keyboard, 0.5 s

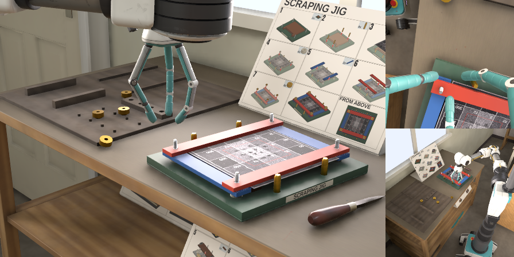R -51 405 1131, 1 100 0, 91 -1 42, 43, tips 0 -28 199, 24 14 199, -24 14 199. Base. Camera 508, 0 36 93, 100 0 0

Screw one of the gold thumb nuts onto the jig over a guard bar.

> a85 f6 w68 q34
